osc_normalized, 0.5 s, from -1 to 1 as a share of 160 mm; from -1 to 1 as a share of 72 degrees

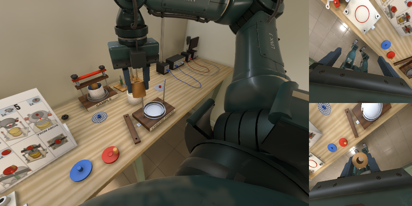R 331 -234 346, 1 0 -100, -42 -91 0, 39. L 333 235 318, 0 0 -100, 50 -87 0, 110. Base. Head -45 42. Camera 87 -59 547, 53 -53 -67, -71 -71 0

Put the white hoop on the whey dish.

[0.000, 0.000, 0.000, 0.000, 0.000, 0.000, 0.39, 0.000, 0.000, 0.000, 0.000, 0.000, 0.000, -1.00, 0.035, -0.174, 0.000, 0.000, 0.000]
